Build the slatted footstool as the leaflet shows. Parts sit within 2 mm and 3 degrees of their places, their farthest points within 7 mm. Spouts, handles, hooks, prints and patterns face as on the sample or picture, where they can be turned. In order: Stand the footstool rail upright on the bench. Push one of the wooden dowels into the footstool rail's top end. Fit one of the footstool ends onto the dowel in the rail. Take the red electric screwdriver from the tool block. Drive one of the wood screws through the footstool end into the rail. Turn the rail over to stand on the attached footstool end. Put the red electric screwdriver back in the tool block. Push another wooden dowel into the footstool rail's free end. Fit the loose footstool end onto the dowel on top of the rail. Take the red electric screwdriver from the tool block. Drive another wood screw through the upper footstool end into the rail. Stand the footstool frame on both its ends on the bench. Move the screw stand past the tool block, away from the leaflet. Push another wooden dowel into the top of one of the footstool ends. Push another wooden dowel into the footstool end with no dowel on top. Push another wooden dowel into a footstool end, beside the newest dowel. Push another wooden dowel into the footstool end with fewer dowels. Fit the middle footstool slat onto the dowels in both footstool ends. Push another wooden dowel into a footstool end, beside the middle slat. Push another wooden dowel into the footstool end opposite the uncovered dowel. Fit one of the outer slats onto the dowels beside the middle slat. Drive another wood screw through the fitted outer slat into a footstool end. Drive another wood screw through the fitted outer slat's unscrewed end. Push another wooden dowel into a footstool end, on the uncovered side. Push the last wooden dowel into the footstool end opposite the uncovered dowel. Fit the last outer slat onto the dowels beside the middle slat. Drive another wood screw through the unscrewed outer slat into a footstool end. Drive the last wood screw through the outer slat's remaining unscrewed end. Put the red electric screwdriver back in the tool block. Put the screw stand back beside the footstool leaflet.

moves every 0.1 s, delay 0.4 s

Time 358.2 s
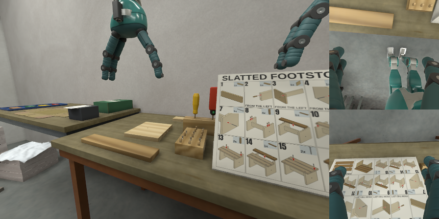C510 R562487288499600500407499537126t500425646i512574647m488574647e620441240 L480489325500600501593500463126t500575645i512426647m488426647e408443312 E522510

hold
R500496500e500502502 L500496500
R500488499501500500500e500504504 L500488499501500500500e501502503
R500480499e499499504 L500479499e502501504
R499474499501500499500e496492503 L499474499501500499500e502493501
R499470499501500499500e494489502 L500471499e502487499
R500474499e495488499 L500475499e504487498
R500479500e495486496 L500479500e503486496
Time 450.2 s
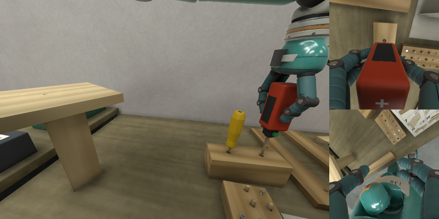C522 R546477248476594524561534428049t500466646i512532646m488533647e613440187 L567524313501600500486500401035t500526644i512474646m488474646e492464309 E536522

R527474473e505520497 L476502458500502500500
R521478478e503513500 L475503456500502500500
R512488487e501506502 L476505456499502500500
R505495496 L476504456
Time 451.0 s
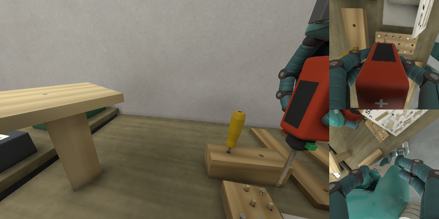C522 R566456227476594524561534428049t500466646i512532646m488533647e617452173 L553514288501600500483501402035t500526644i512474646m488474646e483454314 E536522

L490501482
hold
hold
hold
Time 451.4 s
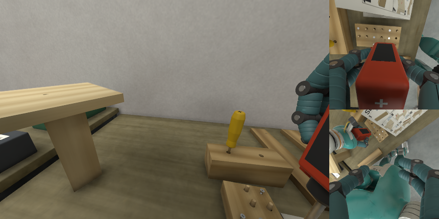C522 R566456227476594524561533428049t500466646i512532646m488533647e617452173 L543516270501600500481500402035t500526644i512474646m488474646e483454314 E536522

Lt500455473i500538482m500539481
hold
L500500499
hold
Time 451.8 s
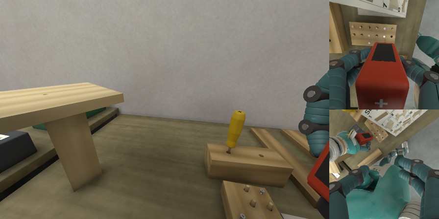C522 R566456227476594524561533428049t500466646i512532646m488533647e617452173 L540516265501600500480500402035t500526644i512474646m488474646e484453314 E536522

L500500500
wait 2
L500504500500501499500
L500510500501501499500
L500514500501500499500
L500514499501500499500
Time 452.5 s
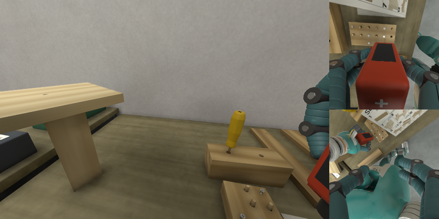C522 R566456227476594524561533428049t500466646i512532646m488533647e617452173 L540517265501600500480500402035t500526644i512474646m488474646e484454314 E536522

L500511499
L500506500
hold
hold
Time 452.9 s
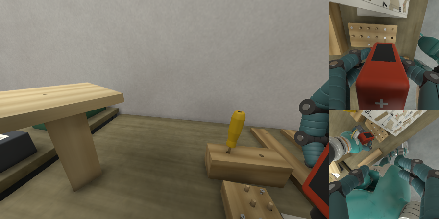C522 R566456227476594524561533428049t500466646i512532646m488533647e617452173 L541521265502600501479501402035t500526644i512474646m488474646e484456314 E536522

hold
L500501499
L500505499
L500508499
